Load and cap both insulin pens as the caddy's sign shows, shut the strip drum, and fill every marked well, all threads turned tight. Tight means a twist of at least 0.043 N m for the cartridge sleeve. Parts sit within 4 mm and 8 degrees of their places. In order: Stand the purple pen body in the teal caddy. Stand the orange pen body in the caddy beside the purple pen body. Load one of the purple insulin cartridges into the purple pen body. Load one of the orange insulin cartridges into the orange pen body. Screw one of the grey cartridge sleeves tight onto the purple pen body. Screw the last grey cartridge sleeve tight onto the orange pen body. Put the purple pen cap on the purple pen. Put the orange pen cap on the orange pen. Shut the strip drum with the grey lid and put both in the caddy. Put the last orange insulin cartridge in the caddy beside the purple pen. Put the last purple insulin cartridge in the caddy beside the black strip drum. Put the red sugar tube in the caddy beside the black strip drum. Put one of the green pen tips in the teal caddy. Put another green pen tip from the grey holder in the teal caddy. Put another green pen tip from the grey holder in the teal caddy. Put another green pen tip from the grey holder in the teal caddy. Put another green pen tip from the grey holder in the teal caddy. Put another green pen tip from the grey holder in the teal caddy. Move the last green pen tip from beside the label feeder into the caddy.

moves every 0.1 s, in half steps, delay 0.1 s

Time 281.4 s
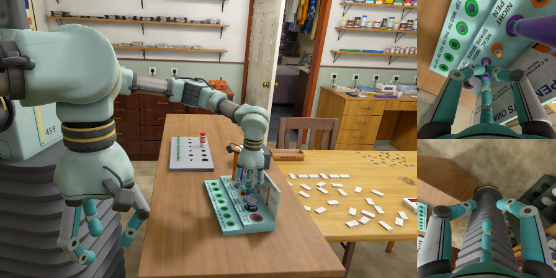C522 R464571330500600500401500485042t500471647i526515647m475515646e407509289 L538626458500600500521500598007t500510646i510495646m490494646e486557506

L498512503
L496512502
L497512500
L497512500
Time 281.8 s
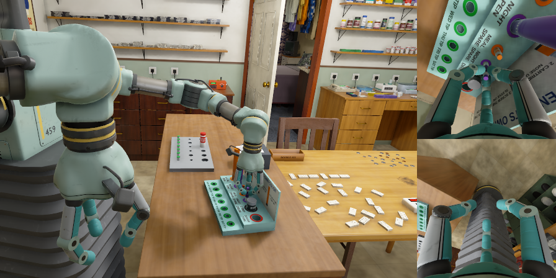C522 R464571330500600500401500485042t500471647i526515647m475515646e407509289 L537629458500600500521500598007t500510646i510495646m490494646e486558506

L499512502
L498512503
L498510503
hold
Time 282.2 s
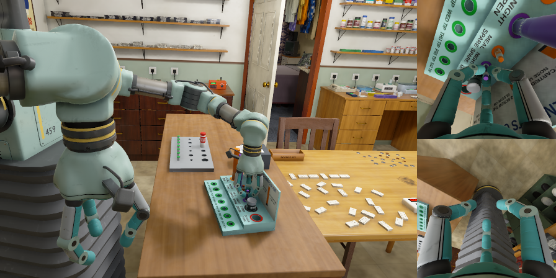C522 R464571330500600500401500485042t500471647i526515647m475515646e407509289 L538631458500600500521500598007t500510646i510495646m490494646e486560506

hold
Li489505494m510507494
hold
hold
